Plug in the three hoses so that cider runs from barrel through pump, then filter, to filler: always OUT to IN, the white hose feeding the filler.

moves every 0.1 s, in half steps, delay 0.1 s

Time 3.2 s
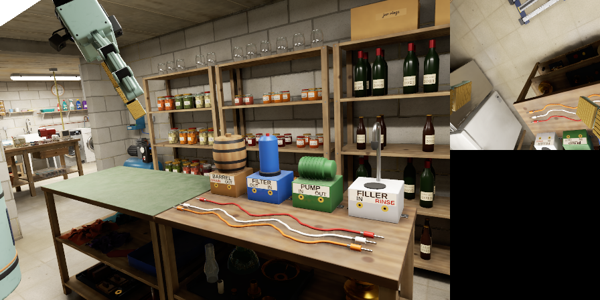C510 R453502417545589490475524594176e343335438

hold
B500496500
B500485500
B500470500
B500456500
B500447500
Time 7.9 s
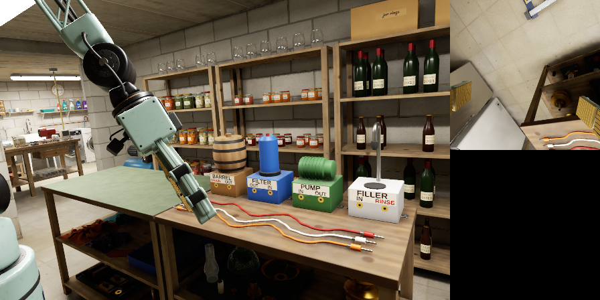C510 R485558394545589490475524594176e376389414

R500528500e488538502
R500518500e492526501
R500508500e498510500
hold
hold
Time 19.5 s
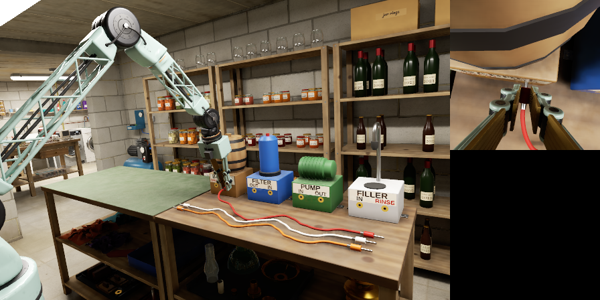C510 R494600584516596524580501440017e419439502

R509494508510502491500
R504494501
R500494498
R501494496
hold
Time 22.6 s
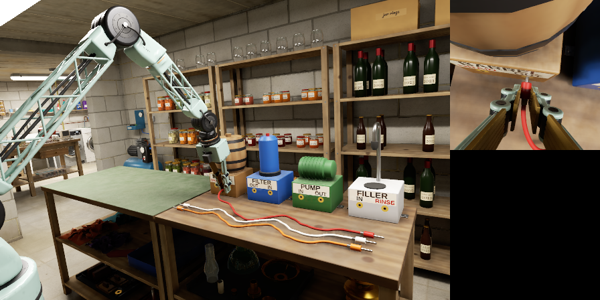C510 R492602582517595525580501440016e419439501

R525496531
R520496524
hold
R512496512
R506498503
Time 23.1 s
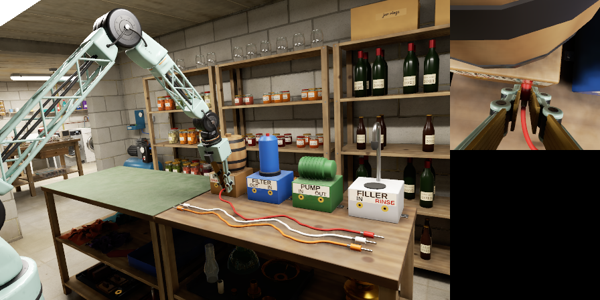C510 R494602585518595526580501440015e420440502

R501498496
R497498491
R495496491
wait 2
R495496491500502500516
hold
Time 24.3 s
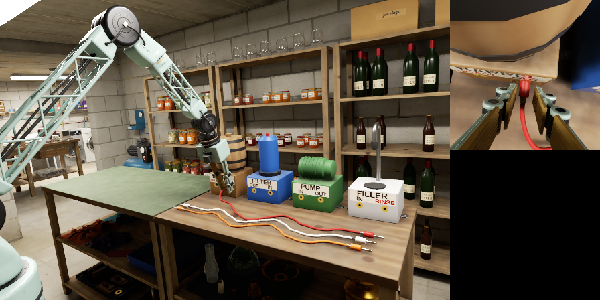C510 R494602583519594527580501439032e419439501

R502450478
R514428456500502500500
R533432439500506500500
R553458424498514502500
R567486416497524504500
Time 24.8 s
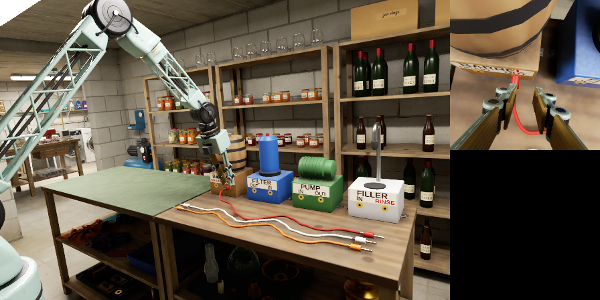C510 R497590575521594527578501438032e416431492

R575508413497534504500
R579514414496538501500
R579508416496540501500
R579502416496542501500
R581498416496542501500
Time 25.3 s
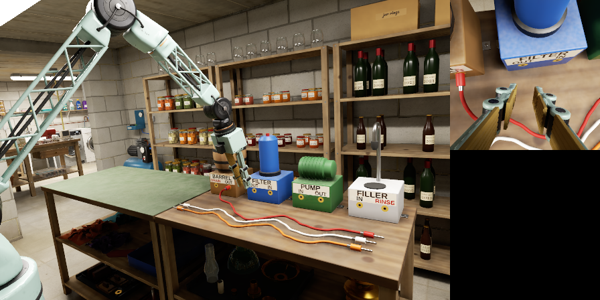C510 R516589553524595520558503418032e424431483

R583496417496540501500
R585500417496540501500
R583500419496542501500
R585498419496542501500
R585500419496540499500
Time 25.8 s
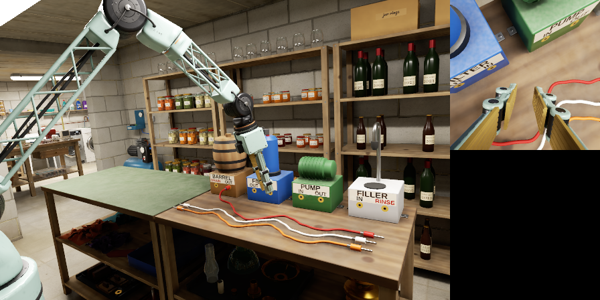C510 R537589531526596509524503403032e434436476

R587504419496540499500
R587504419498542500500
R587506419498542502500
R584508421498540500500
R584510421498540500500
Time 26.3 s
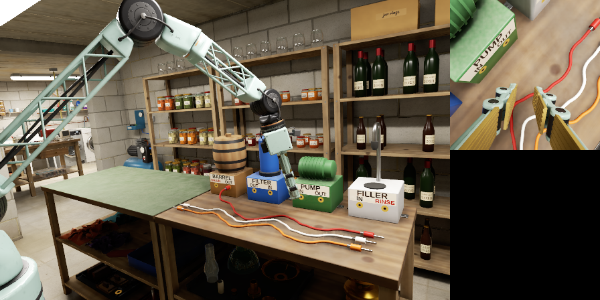C510 R559589510524597499487502401032e448444469

R587510419498540500500
R586512421498540500500
R584514421498540500500
R584516423500538500500
R584518423500534500500
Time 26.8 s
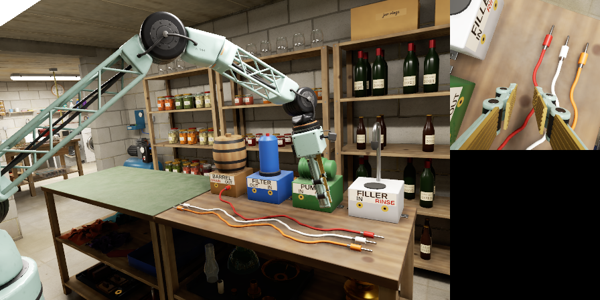C510 R581591489519598491453501412032e464459462

R577520428498526498500
R567520438499514496500
R546516457499506496500
R522510479
hold
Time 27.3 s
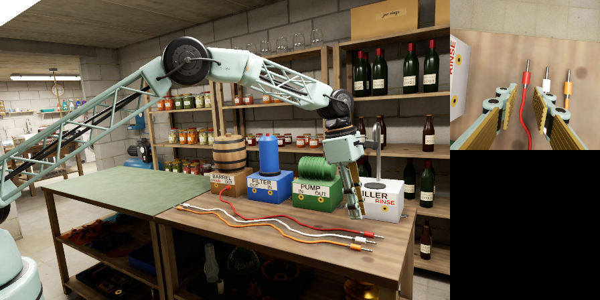C510 R599596471515598488436500423032e477476454

hold
hold
hold
hold
R500500502
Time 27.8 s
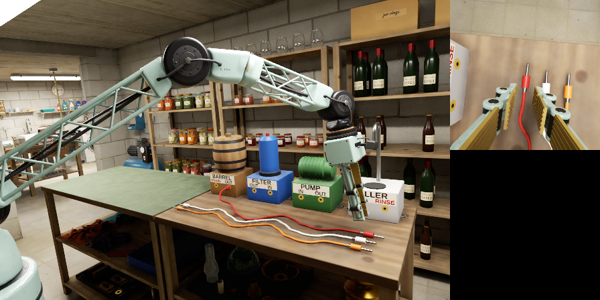C510 R599596471516598487436501423032e477476455

hold
hold
hold
R507520495498500500492
R512540490
R514556488
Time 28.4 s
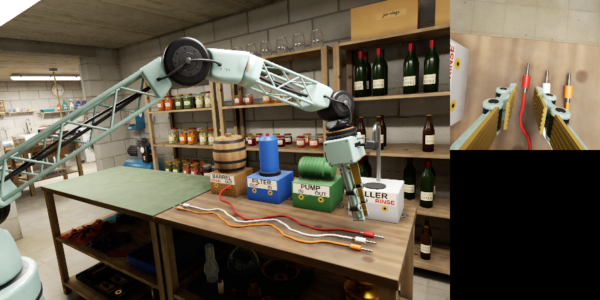C510 R600597471517598487436501423032e477477455

R510550489
R507542495
R502532498
R500514500
hold
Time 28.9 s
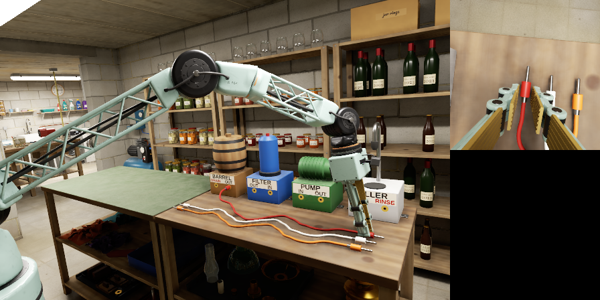C510 R602609469516598487436500423024e481484454

hold
hold
R500500500500500500476
hold
hold
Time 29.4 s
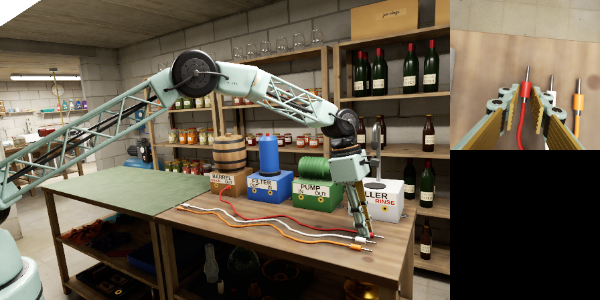C510 R602610469517598487436500423021e481484455

hold
hold
hold
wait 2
R492474509500496500500
R485448518500490500500
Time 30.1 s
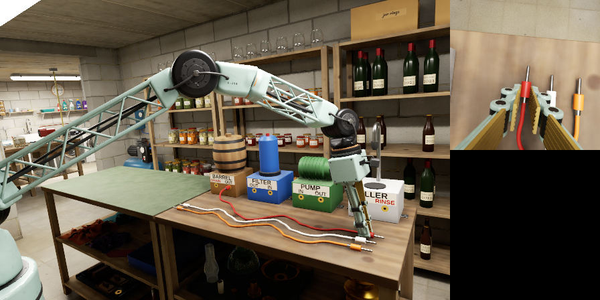C510 R602610469516598487436500423016e481484455

R473436526498478500500
R469454529500468502500
R466466533500462502500
R466468535502462502500
R463474536502462502500
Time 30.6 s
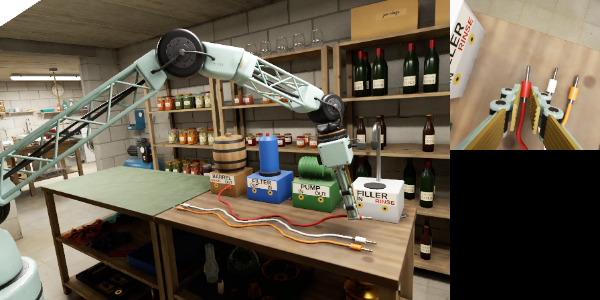C510 R595597476520597491458500409016e473470456

R463478536500462502500
R463482538500462502500
R461484538502462502500
R461488536502462502500
R461490538502462502500
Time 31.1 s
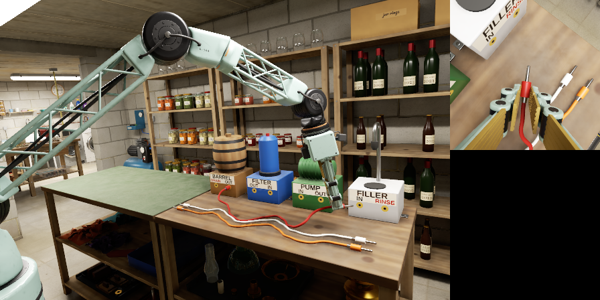C510 R585592486522597498492499400016e465459458

R459494538502460502500
R459494538502462502500
R459496538502462502500
R461500540500462502500
R459500540500462502500
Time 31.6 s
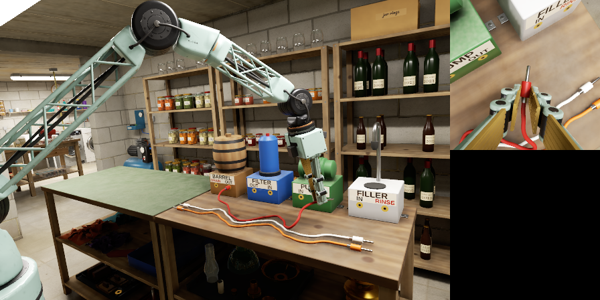C510 R574590497522597506528499404016e458452459

R461504540502462502500
R461508540502462502500
R465508541502462502500
R465512541502462502500
R467514541502462502500
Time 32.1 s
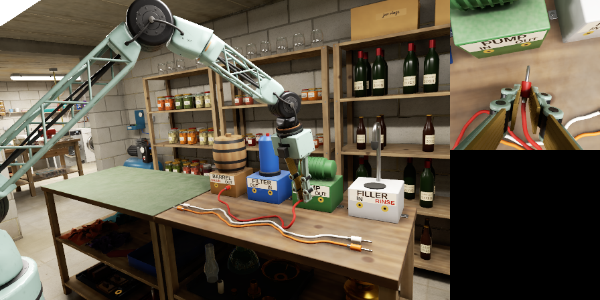C510 R564592507518598512559499419016e454448462

R470522546502462502500
R475528551500464502500
R488530547500476502500
R500526536502490500500
R505516519
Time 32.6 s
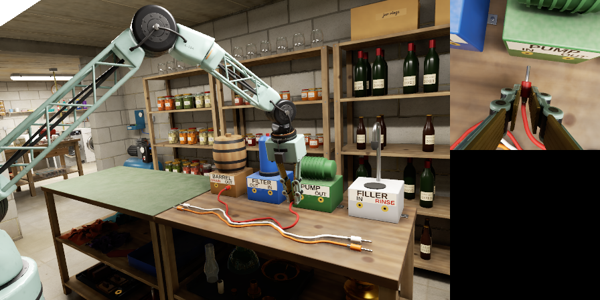C510 R558598519513598516580500439016e455452467

R503506507
hold
R500500500500500500500
hold
R500500502
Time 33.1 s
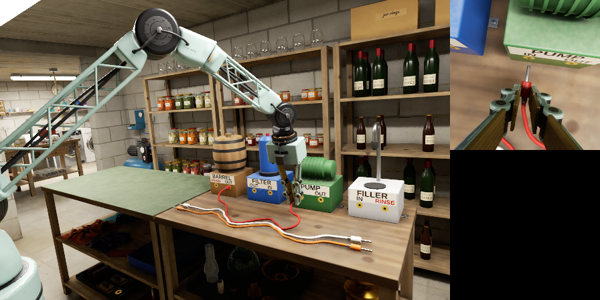C510 R559600521513598517580500440016e456453468

R505498509498498502500
R511498518
R514500523
R515502521
R517500521
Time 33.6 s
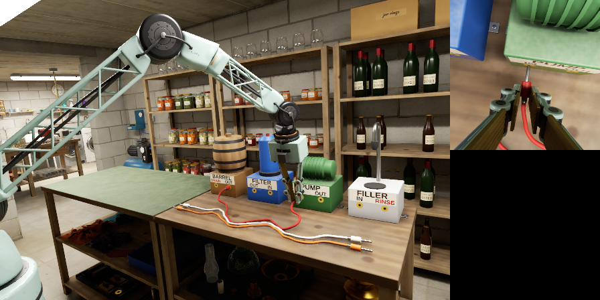C510 R561600525511598516580500440016e458456471

R517500521
R515500519500500500500
R516500523
R515498521
R516498523
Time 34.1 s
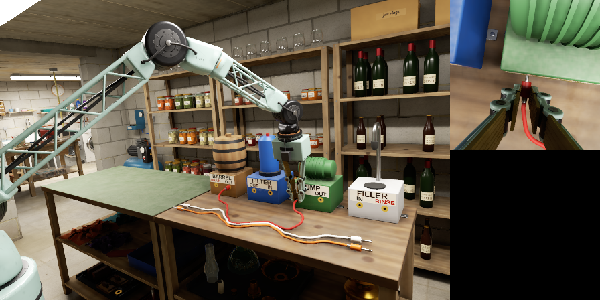C510 R564599528510598514580501440016e460461474

R520500528
R523500530
R525500533
R522500528
hold
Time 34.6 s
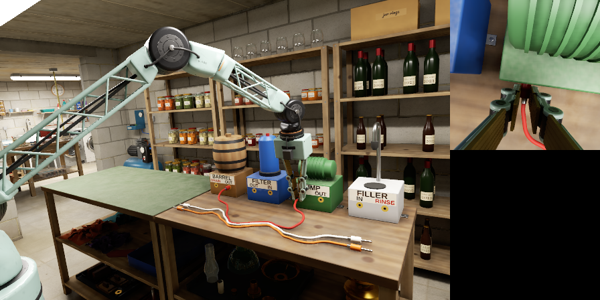C510 R566599530509599513580501440016e462464476

R515500521
R508500513
R503500505
R498500500
R496500497
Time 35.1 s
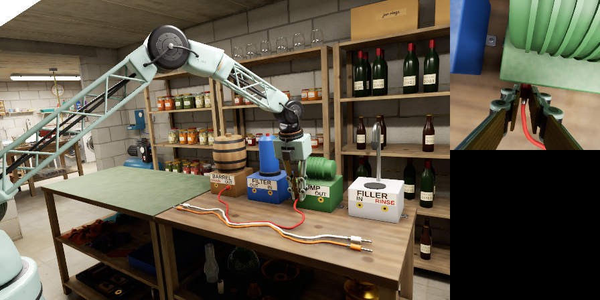C510 R566599530511598515580500440016e461463475

R496500497
hold
hold
R496500499500500500516
hold
R496500497
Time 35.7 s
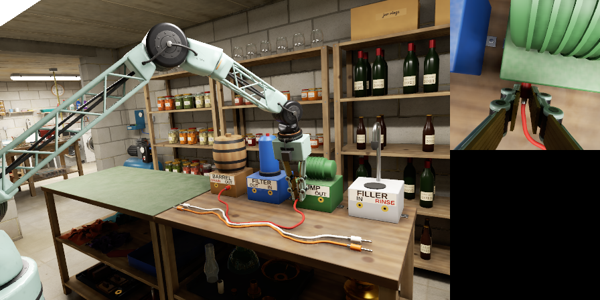C510 R566600530512598516580500440021e460461474

hold
hold
hold
R498486488
R497460469500502500500
R498446451502512500500
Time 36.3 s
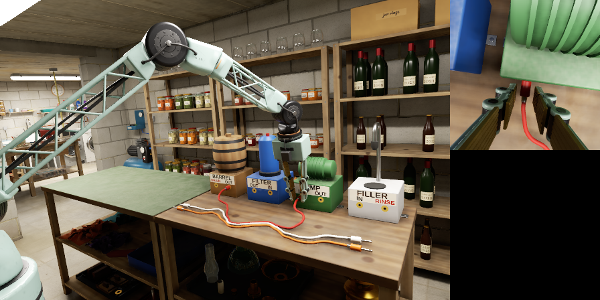C510 R565599529512598516580500440032e460460474

R505458444502526500500
R512478443500536500500
R513486449498540502500
R516490452498540500500
R518494452498540500500
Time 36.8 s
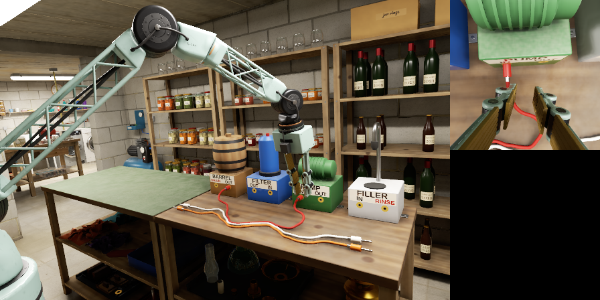C510 R567589516516598514564501423032e456452466

R518496452500540500500
R518496454500540500500
R518498452498540500500
R518498452498538500500
R520502451498538500500
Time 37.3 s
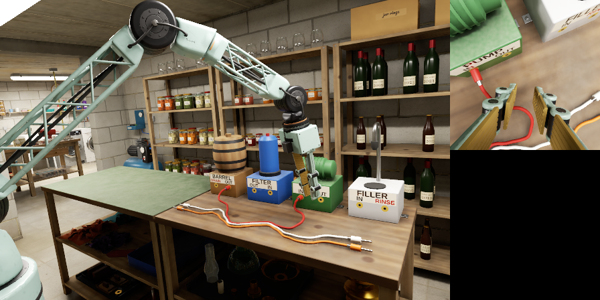C510 R572588503520598508531501405032e456451462

R520502453498540500500
R520504455498540498500
R522504455498538498500
R522502453498538498500
R522506453498540500500
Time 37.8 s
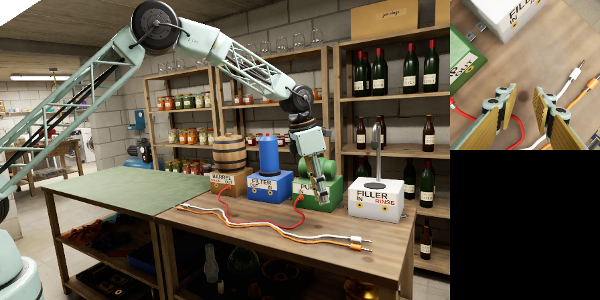C510 R577588491521598500496501400032e459452459

R520506455498540500500
R522508455498540500500
R522510455496538497500
R522514455496538497500
R522514453498536498500
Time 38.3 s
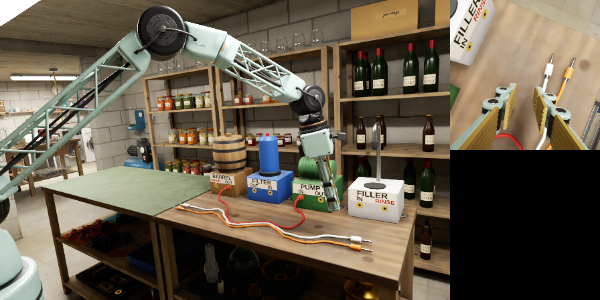C510 R582590478520598492460501408032e463457456

R523520447498530500500
R519520457498520500500
R510512479
R503500494
hold
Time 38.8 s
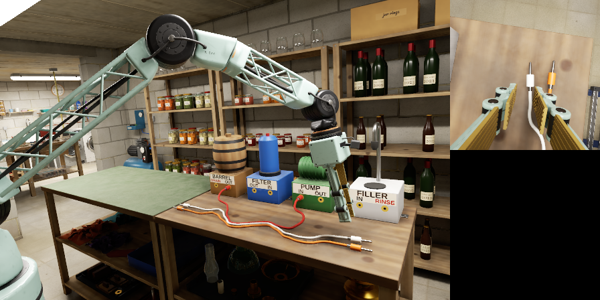C510 R587595468517598487441500420032e469462453

hold
hold
R503526484500486500500
R505552468500476500500
R507566471500480500500
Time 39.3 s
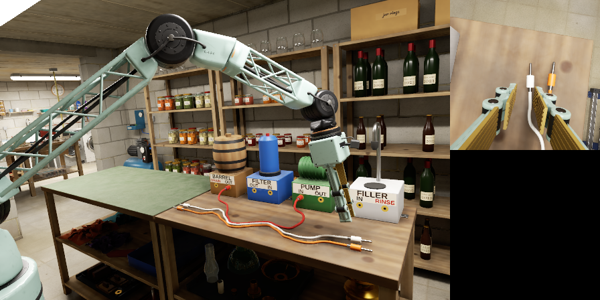C510 R588596467518597487444500417032e469462452

R506556489
R505540497
R503528496
R500514498
hold
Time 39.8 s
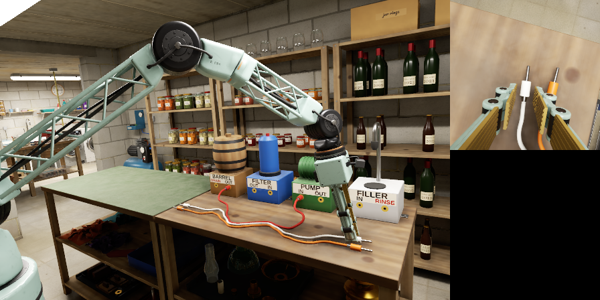C510 R589609463519597489451499413032e473468450

R500500500
R500500500502500500468
R500502500
hold
hold
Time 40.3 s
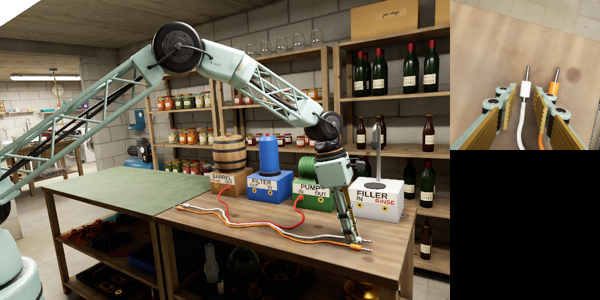C510 R589610462519598489451500413028e473468450

hold
hold
hold
hold
R499478504500494500500
R499456508500484500500
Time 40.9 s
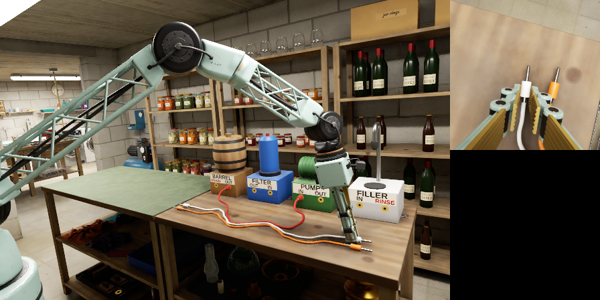C510 R589610463519598489451500413016e473468450

R500448510500474500500
R504464511500466500500
R506472513500462500500
R506472515500460500500
R507474517502460500500
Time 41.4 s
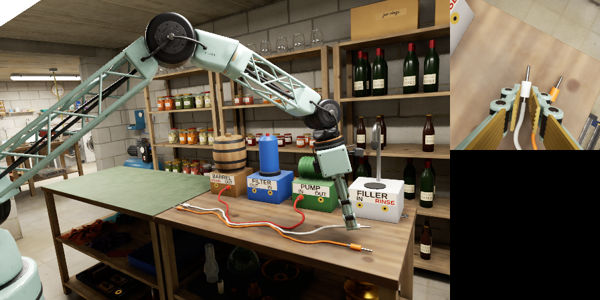C510 R590600465522597494474500403016e469462448

R511478518502460500500
R513480520502460500500
R514484525500462500500
R514488525500462500500
R514492527502460500500
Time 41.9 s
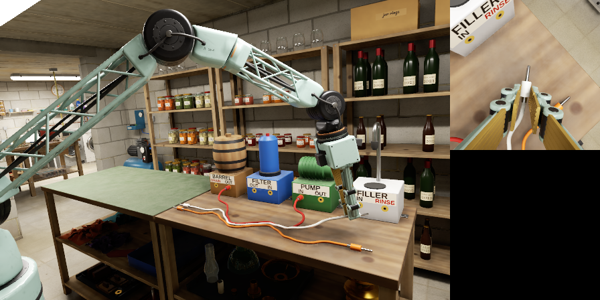C510 R592594470522598502511500401016e469461447

R516496527502460498500
R516502527502462498500
R516508527502462498500
R516510525502460500500
R514512525502460500500
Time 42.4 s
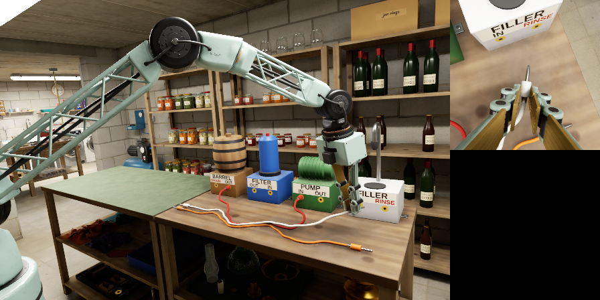C510 R596594477520598510545500411016e472466448

R516516525502460498500
R516514525502460498500
R516516525500462498500
R518520527500472500500
R518518527502482500500
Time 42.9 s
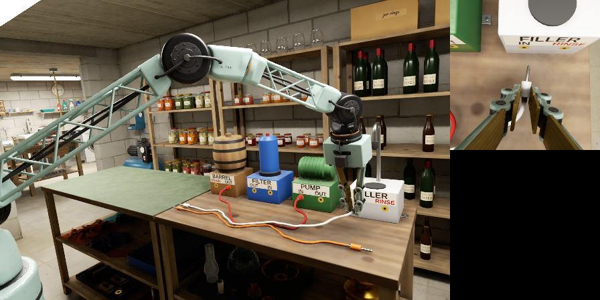C510 R600597484515598516574500433016e478476448

R513512518502490498500
hold
hold
hold
hold
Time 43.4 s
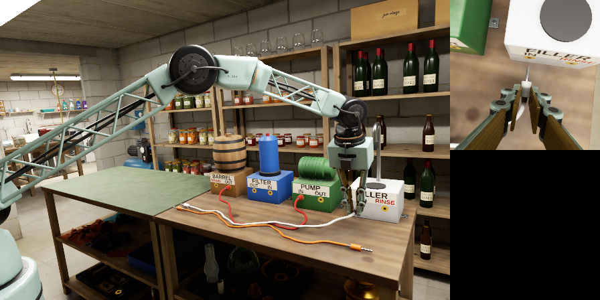C510 R603599488514597518580500440016e481481450

R505502509498498502500
R511502518
R516504525
R517500521498500500500
R517500521
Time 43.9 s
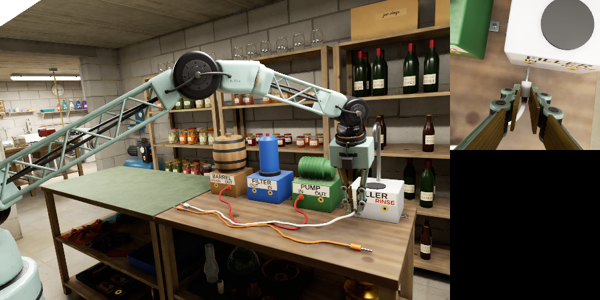C510 R605600491512598517580500441016e483486452

R515500521
R515500519
R517500521
R517500521
R516500523
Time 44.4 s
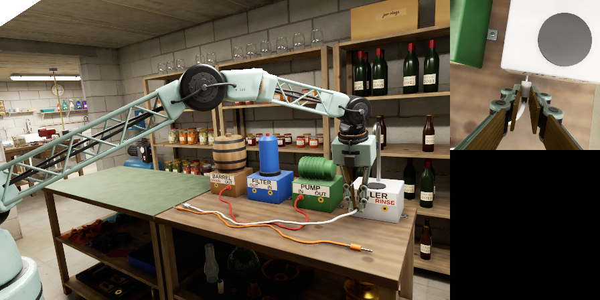C510 R608600495511598516581500441016e486494455

R520500526503500496500
R523500530
R527500533
R527502535
hold
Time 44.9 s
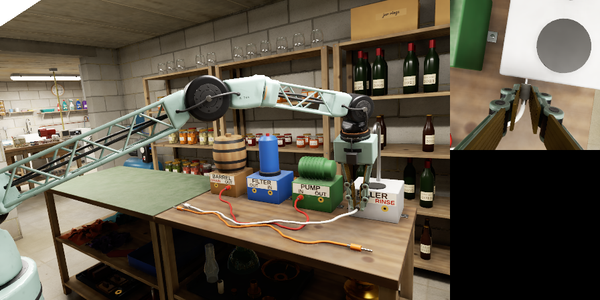C510 R609599496509599514581501441017e488501457

hold
R508504512
R502504502
R496504497
R495506495
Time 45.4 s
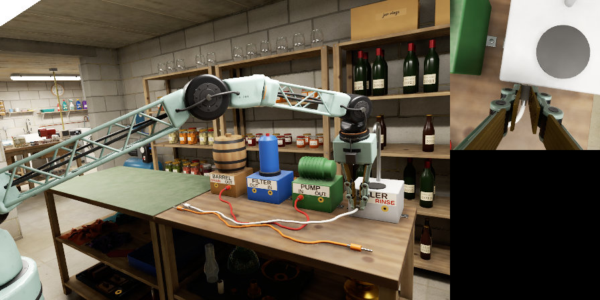C510 R610599498512598515581500441016e487498457

hold
R494506497
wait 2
R494506497500500502510
R495506495500500502509
R495506495
hold
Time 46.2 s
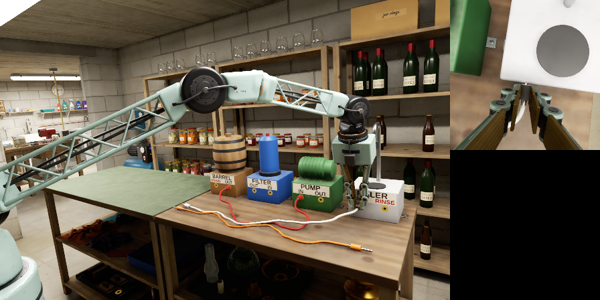C510 R610599498513598517580499440017e486494456

hold
hold
R500504500
R498510500
R498512498
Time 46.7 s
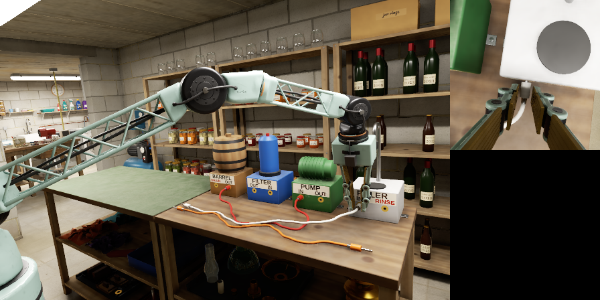C510 R609600497513598517580500440025e486495456

R500508498
R500504500
R500502500500500500475
hold
R500500500
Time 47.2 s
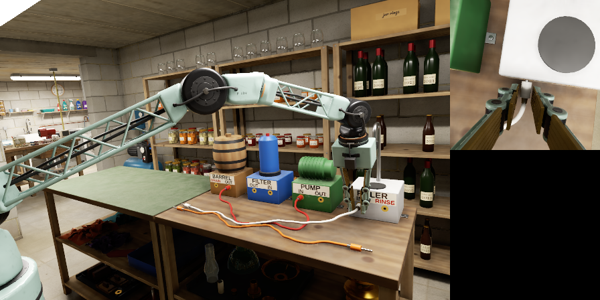C510 R609602497512598517580500441025e486495455

hold
hold
hold
R502500502
R507498509
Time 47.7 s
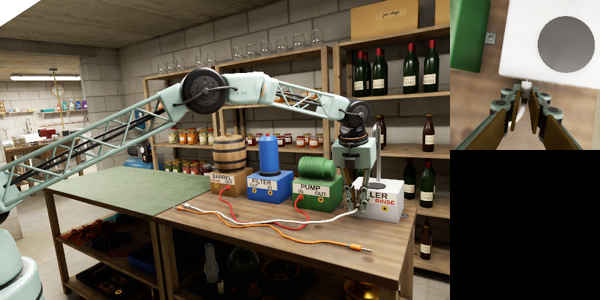C510 R609602496513598517580500440016e486495455

R513498518
R517498521
R520500524
R520500524
hold
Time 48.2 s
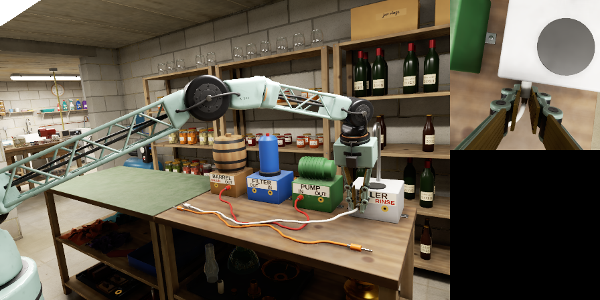C510 R610602497510598516581501441016e488500456

R518500523
R519500521
R512500514
R505500505
R500500500
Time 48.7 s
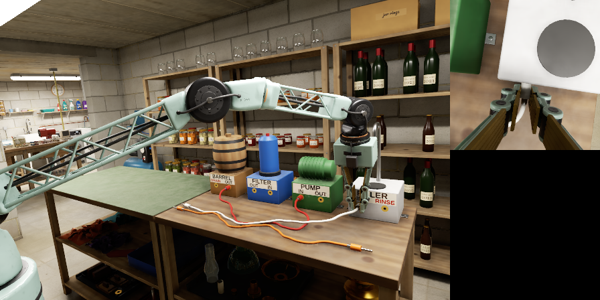C510 R610602497510598515581500441016e488500457

R498500500
R498500500
hold
hold
R498500500502498500516
